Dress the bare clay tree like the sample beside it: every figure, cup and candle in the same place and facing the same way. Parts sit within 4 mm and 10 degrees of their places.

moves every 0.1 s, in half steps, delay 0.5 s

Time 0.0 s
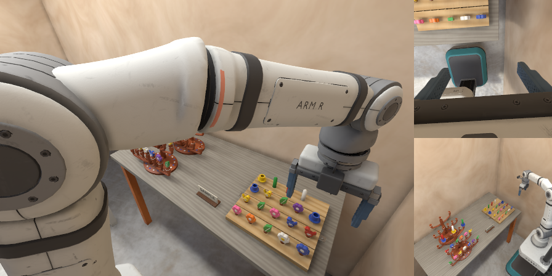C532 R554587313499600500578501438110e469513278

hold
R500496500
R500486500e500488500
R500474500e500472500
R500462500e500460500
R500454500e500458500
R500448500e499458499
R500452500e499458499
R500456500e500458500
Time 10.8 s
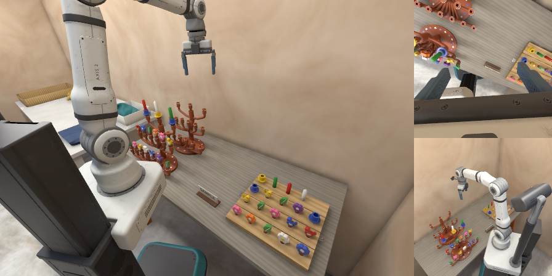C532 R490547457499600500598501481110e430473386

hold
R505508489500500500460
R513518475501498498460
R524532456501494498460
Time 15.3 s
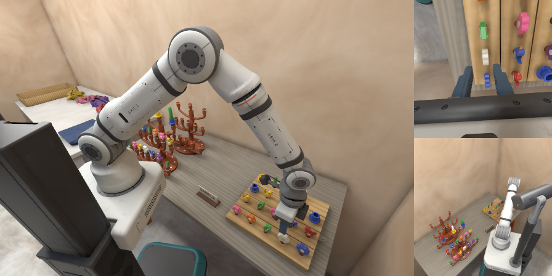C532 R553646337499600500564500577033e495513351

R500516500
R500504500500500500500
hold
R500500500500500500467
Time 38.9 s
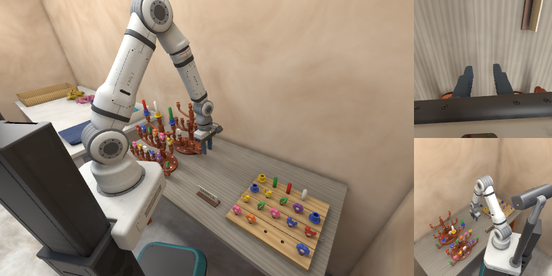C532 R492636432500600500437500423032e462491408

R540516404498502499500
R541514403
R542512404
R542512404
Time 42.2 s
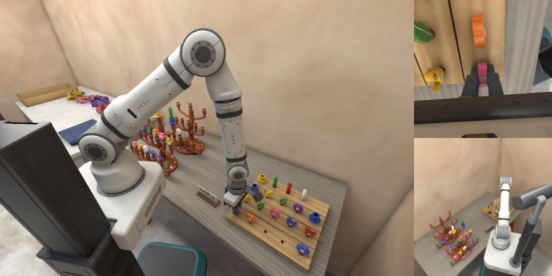C532 R519664367500600500437500422012e498514367

R474454567
R465462584
R460468593
R459472595
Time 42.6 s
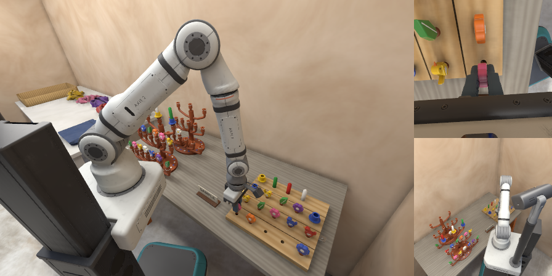C532 R518658368500600500437500423012e495510368

R457472594
R457468594
R457466594
R457466594
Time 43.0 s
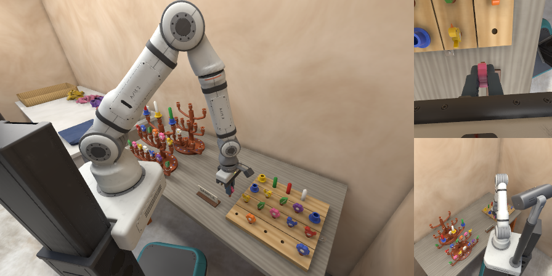C532 R512648383500600500437500422012e487500378

R460466593
R460466593
R460468593
R459468595
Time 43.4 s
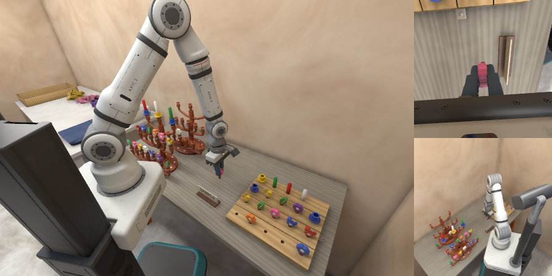C532 R503642404500600499437500422012e477494391

R460468596502498501500
R459470595
R459470595
R457470594
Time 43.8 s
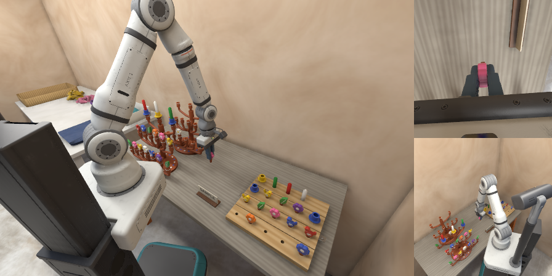C532 R494634424500600499437500422012e465490402

R455470592
R452470590
R448474588
R445480586
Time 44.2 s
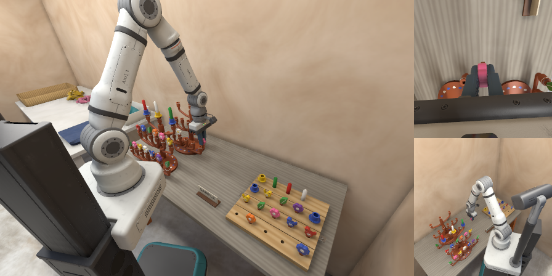C532 R484628444501600499438500422012e454487409

R437488583
R432494580
R425500576
R422506571
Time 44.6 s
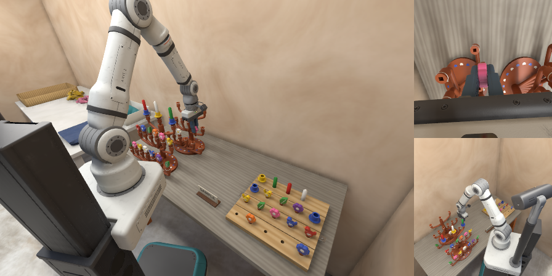C532 R474621465501600499438500422012e446487415

R419512567502498501500
R417518563
R416522560
R417524559
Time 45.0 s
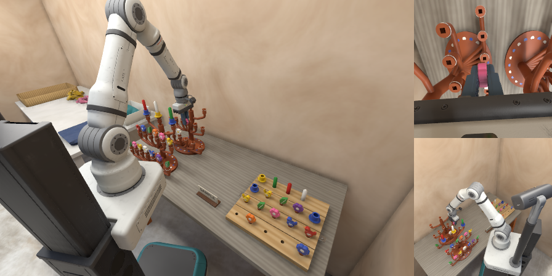C532 R460619483501600499437500422012e438490423

R425530554
R439536544
R461534527
R482526513
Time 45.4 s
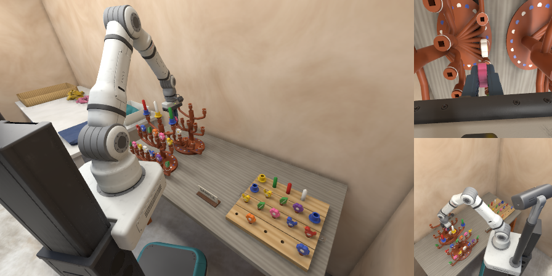C532 R442622497501600499438500421012e430495432

R495512504
hold
hold
R501500498
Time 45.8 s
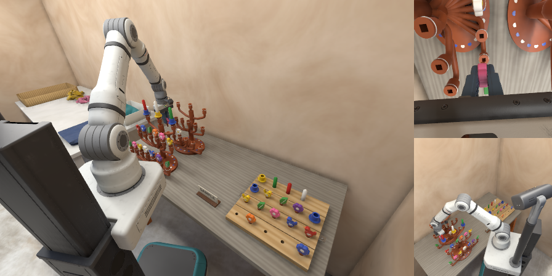C532 R427629508501600499438500421012e422502442

R501500498
hold
R501506498
R502516497
R501524498
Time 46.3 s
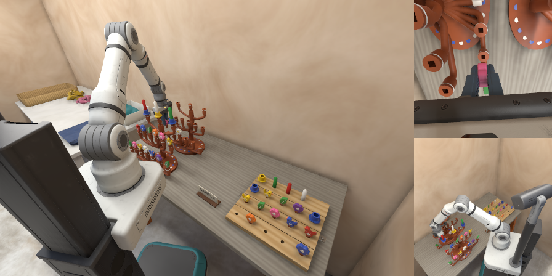C532 R425632509500600500438500421012e421505444

R500528500502500501500
R498528499
R501526498
R500524500
R500526500
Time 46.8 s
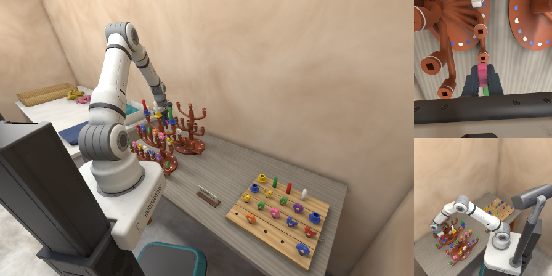C532 R426634508500600500438500421012e422506445

R500520500
hold
hold
R500500500499500502515
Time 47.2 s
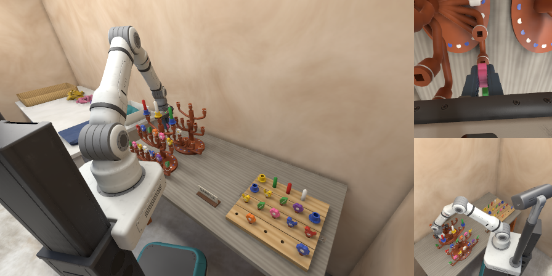C532 R426640508500600500438500421012e422509448

hold
hold
hold
hold
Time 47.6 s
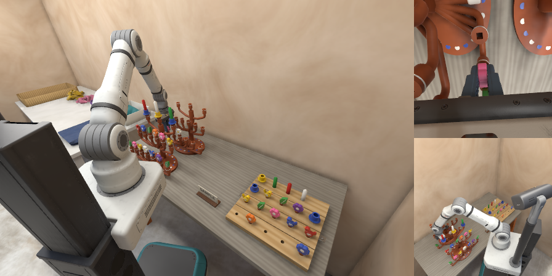C532 R426644508500600500438500421012e422511450

hold
R500494500
R498468499
R502440497501500498507
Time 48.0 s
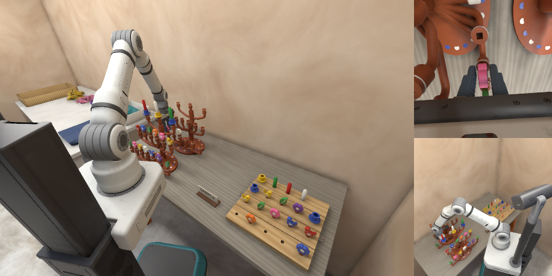C532 R426644508499600500438499421026e422511450

R516434486
R533446471
R555466455
R573480442
R581488436
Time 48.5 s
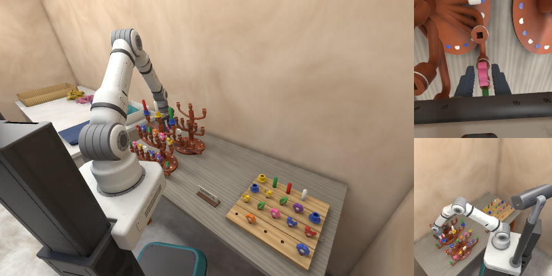C532 R426641508499600500438499421027e422510448

R586494436
R586500436498502499500
R586504436
R585506433
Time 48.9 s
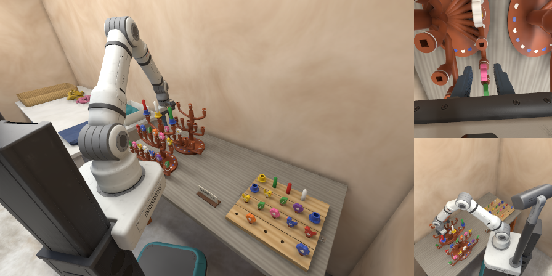C532 R433629503500600501438500421034e425500440

R582510431
R577512428
R571514422
R567516417
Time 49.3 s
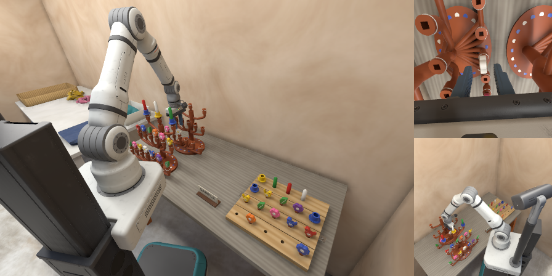C532 R451628489500600500438500422034e435495432

R564516418
R563516417
R560518413498502499500
R557516411
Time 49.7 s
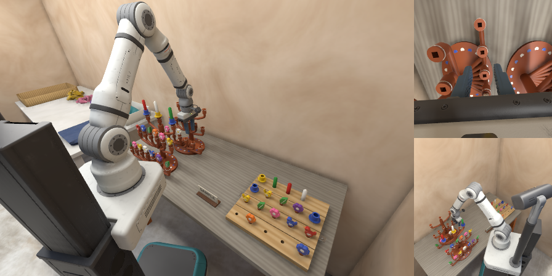C532 R469630474499600500438500422034e445494426

R557516411
R556516412
R556518412
R555518410
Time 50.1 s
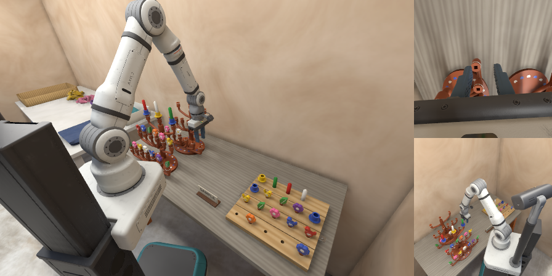C532 R484633456499600500438500422034e455493419

R555520410
R556520412
R556520412498502499500
R557518411
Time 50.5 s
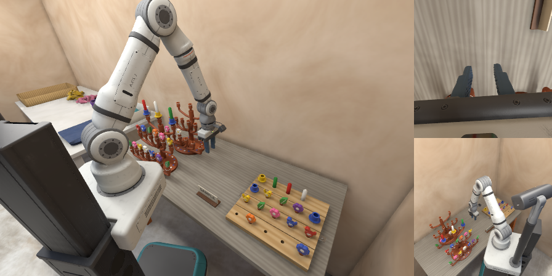C532 R496637436499600500437500422034e465494410

R557516411
R557512411
R554512411
R550516418
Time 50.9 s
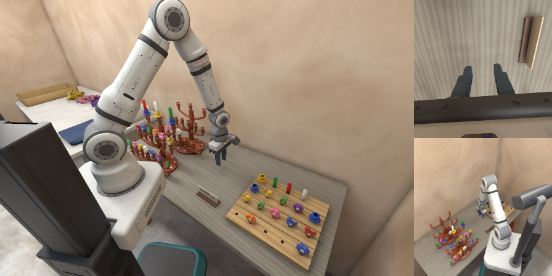C532 R508642417499600501437500422034e476497399

R544522431
R528524456
R513522480
R504512493
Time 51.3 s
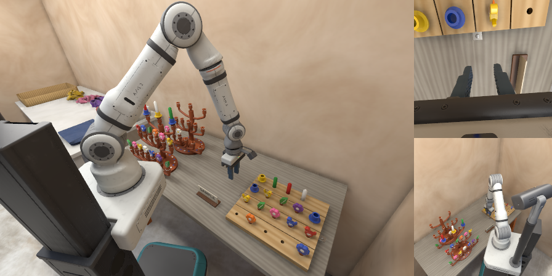C532 R521645397500600501436500423034e485500387

hold
R500500500
hold
hold
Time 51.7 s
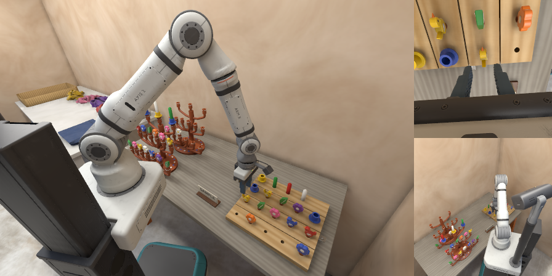C532 R530650382499600501436500423034e491505378

hold
R499516502
R499534502
R502546501
R502548501
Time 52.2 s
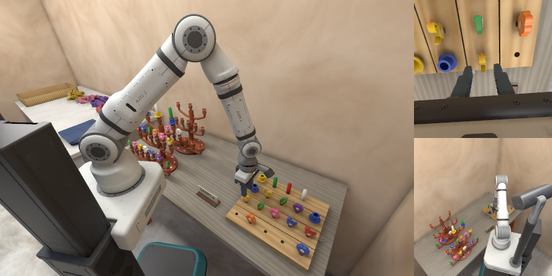C532 R531651382500600500436500423034e493507377

R500540500
R500528500
hold
R500502500
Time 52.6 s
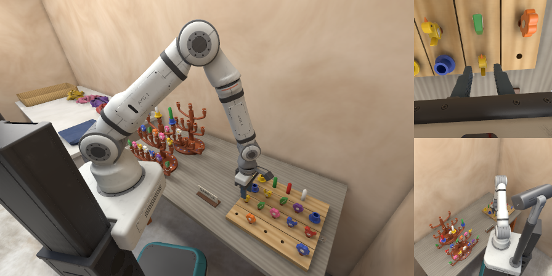C532 R530656382500600500436500423034e495510378

R500500500500500500466
hold
hold
hold
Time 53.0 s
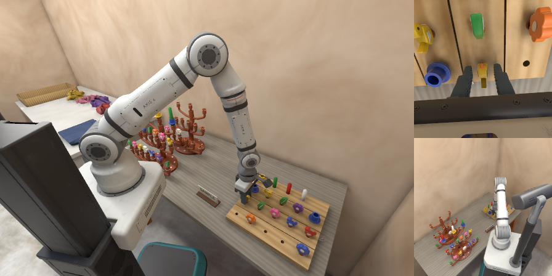C532 R530664382500600500436500423034e500516378

hold
hold
R500496500
R500476500
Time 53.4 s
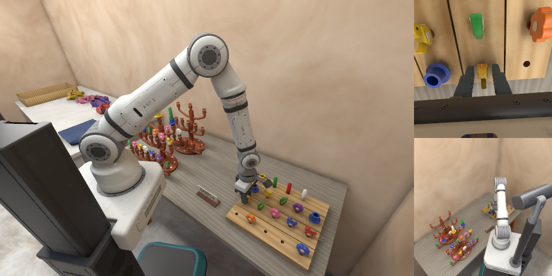C532 R530664382500600500436500423024e500517378

R498456503
R486448517
R476448537
R463456562
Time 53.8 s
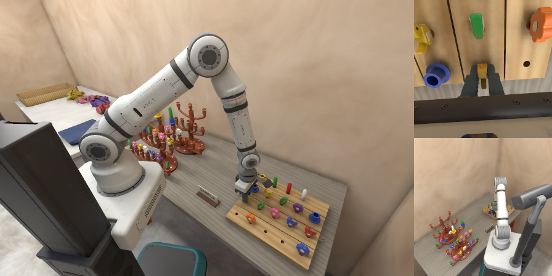C532 R530664382500600500436500423014e500517378

R449466579
R443472589
R445472590
R446470589
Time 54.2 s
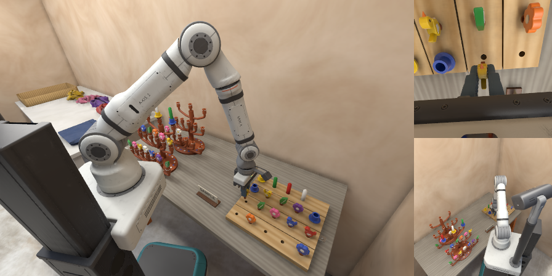C532 R529655384500600500436500423014e495510379

R444470588
R444468588
R444466588
R444466588502498501500
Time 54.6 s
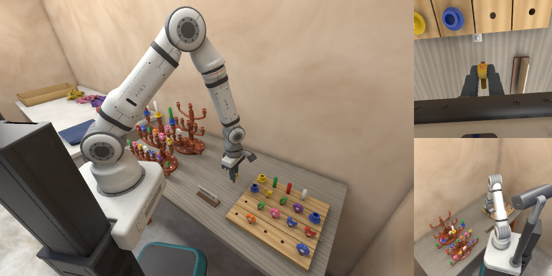C532 R518647402500600499436500423014e486502390

R444468588
R446468589
R444470588
R444472588
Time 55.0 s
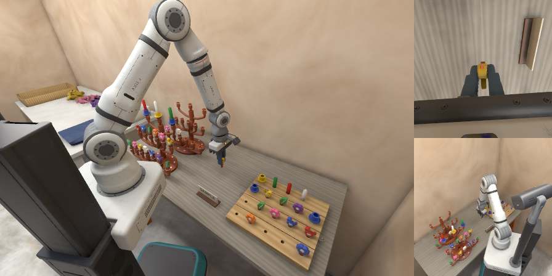C532 R506641421500600499436500423014e475496401

R444472588
R442472587
R441472586502498501500
R437472583
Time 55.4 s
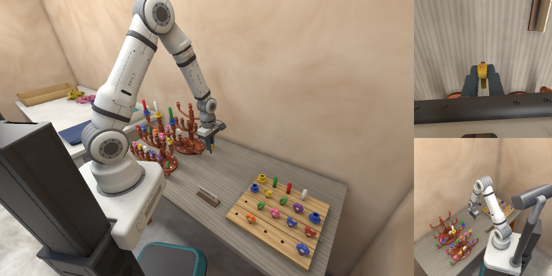C532 R494633440500600499437500422014e463492410

R434472581
R429474578
R427476574
R422482571
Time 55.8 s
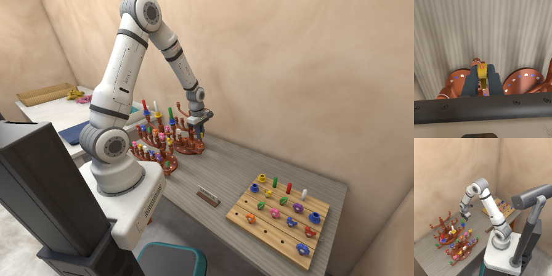C532 R481627459500600499437500422014e452490417

R418488569
R416500568
R419514564
R428530556
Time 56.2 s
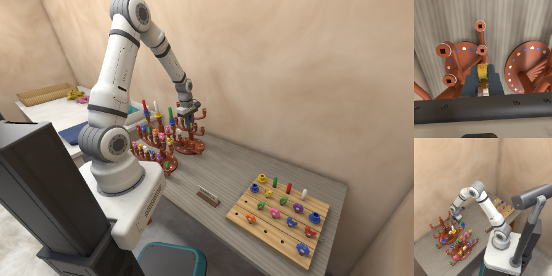C532 R466622477500600500438500422014e442490422

R440542545
R464540527502498501500
R485530512
R498514503
